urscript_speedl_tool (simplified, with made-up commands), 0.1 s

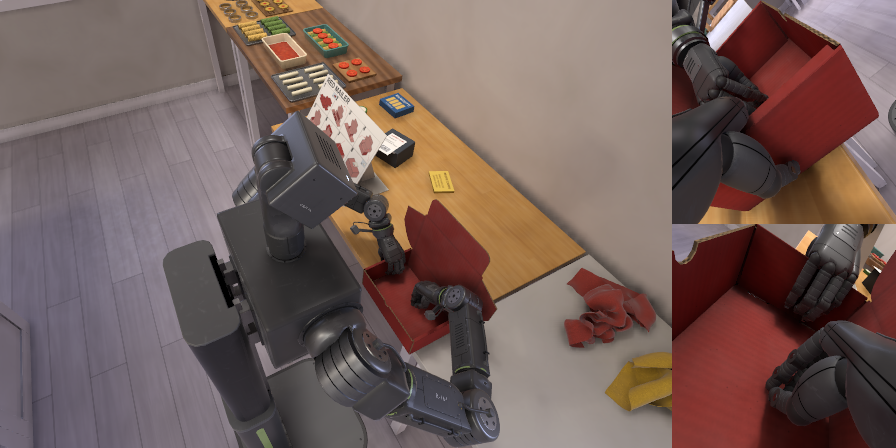R 243 1051 579, -21 98 0, -36 -8 93, 0, tips 12 34 102, 19 41 105, 3 36 102, -10 38 99, -23 44 92. L 166 1038 694, 2 100 -3, -49 3 87, 4, tips 14 -36 102, 18 -52 104, 3 -53 104, -10 -67 102, -22 -57 92. Base. Camera 1884, 1 77 64, 100 -1 0

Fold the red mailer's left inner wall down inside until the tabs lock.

right: speedl(in_tool([0.000, 0.000, 0.000, 0.00, 0.00, 0.00]), a=5)
right: rq_move(254)
right: set_thumb([0.000, 0.000, 0.000])
right: set_index([0.000, 0.000, 0.000])
right: set_middle([0.000, 0.000, 0.000])
right: set_ring([0.000, 0.000, 0.000])
right: set_little([0.000, 0.000, 0.000])
left: speedl(in_tool([0.012, -0.006, 0.018, 0.00, 0.00, 0.00]), a=5)
left: rq_move(250)
left: set_thumb([-0.009, 0.072, 0.032])
left: set_index([-0.002, -0.040, 0.010])
left: set_middle([-0.001, -0.019, 0.011])
left: set_ring([0.000, -0.019, 0.009])
left: set_little([0.010, -0.014, 0.000])
set_base([0.000, 0.000, 0.00])
